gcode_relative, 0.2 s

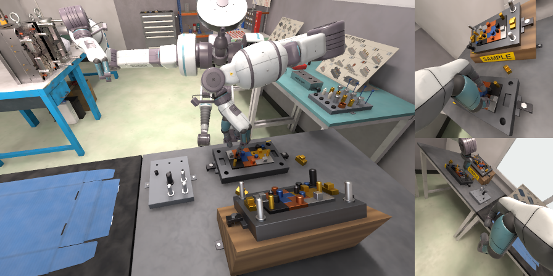R 481 -515 247, 1 0 -100, 82 57 0, 10, tips 24 37 133, 26 80 136, 9 54 93. L 746 32 95, 4 3 -100, -61 -79 -5, 9, tips 21 -37 153, 23 -79 155, 8 -54 92. Base. Camera 1270 -65 573, -77 -1 -64, 0 100 -1

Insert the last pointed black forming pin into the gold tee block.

T2 G91 G1 X8.4 Y-29.7 Z14.5 A-0.1 B-0.1 C-1.0 S8.9
